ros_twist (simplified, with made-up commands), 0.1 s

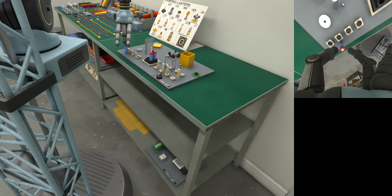R 656 -17 897, -8 -3 -100, -95 -31 8, 28, tips 0 -27 176, 30 126 155, 0 25 178, -30 126 155. Camera -335 -523 1288, 75 27 -60, 36 -93 2

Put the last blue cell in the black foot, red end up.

twist: {linear: {x: 0.000, y: 0.005, z: -0.045}, angular: {x: 0.00, y: 0.00, z: 0.00}}
gripper: {position: 0.028}
thumb: {thumb_x: 0.000, thumb_y: 0.000, thumb_z: 0.000}
index: {index_x: 0.000, index_y: 0.000, index_z: 0.000}
middle: {middle_x: 0.000, middle_y: 0.000, middle_z: 0.000}
ring: {ring_x: 0.000, ring_y: 0.000, ring_z: 0.000}
